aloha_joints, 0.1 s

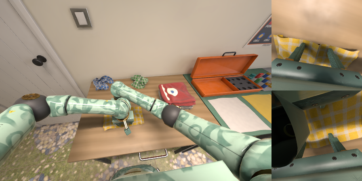R joints 55 -5 -59 65 82 -122 -83, 474 35 794, -7 0 -100, -1 100 0, 69. L joints 79 16 -105 104 88 -91 122, 386 26 795, 8 0 -100, -1 100 0, 70. Torso joints 315. Base. Head -8 48. Camera 152 -11 1349, 66 -9 -74, -14 -99 0
[1.374, 0.287, -1.833, 1.816, 1.542, -1.581, 2.122, 0.63, 0.960, -0.086, -1.025, 1.140, 1.430, -2.127, -1.456, 0.63, 0.315, 0.000, 0.000, 0.000, -0.139, 0.837]

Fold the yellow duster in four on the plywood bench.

[1.369, 0.289, -1.835, 1.811, 1.534, -1.576, 2.116, 0.60, 0.957, -0.085, -1.027, 1.135, 1.422, -2.117, -1.466, 0.60, 0.314, 0.000, 0.000, 0.000, -0.139, 0.837]
